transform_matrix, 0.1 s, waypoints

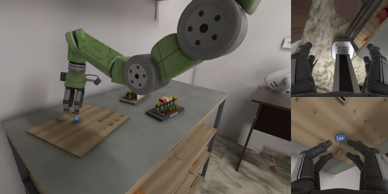R 549 -407 73, 17 6 -98, -35 94 0, 35, tips 18 -25 147, 18 26 147, -18 25 147, -18 -25 147. L 452 79 190, 0 0 -100, 0 -100 0, 126, tips 18 74 147, 18 -74 147, -18 -74 147, -18 74 147. Base. Camera 190 102 357, 13 -92 -37, -99 -16 6
right matrix: -0.922 -0.348 0.168 0.549 -0.342 0.938 0.063 -0.407 -0.179 0.001 -0.984 0.073; gripper: 0.035; thumb: 0.018 -0.025 0.147; index: 0.018 0.026 0.147; middle: -0.018 0.025 0.147; ring: -0.018 -0.025 0.147
left matrix: 1.000 0.000 -0.001 0.452 0.000 -1.000 0.001 0.079 -0.001 -0.001 -1.000 0.190; gripper: 0.126; thumb: 0.018 0.074 0.147; index: 0.018 -0.074 0.147; middle: -0.018 -0.074 0.147; ring: -0.018 0.074 0.147
base: 0.000 0.000 0.000

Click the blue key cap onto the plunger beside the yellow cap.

right matrix: -0.891 -0.418 0.179 0.556 -0.410 0.909 0.078 -0.399 -0.196 -0.004 -0.981 0.050; gripper: 0.036; middle: -0.018 0.024 0.146; ring: -0.018 -0.024 0.146
left matrix: 1.000 0.000 -0.001 0.452 0.000 -1.000 0.000 0.078 -0.001 0.000 -1.000 0.190
base: 0.000 0.000 0.001
